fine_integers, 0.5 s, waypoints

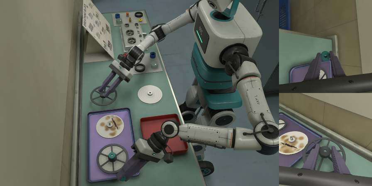R 626 101 958, 68 49 -54, 58 -81 -1, 36. L 536 550 979, 70 36 -62, 62 13 78, 27. Camera 497 879 1813, -5 -66 -75, -100 8 0
62589,10077,95804,-24048,-7671,-13072,3628,53622,54983,97943,14847,20367,10941,2707

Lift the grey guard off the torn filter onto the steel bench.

63402,5977,91179,-24463,-7079,-13247,3029,53623,54988,97969,14848,20376,10954,1814
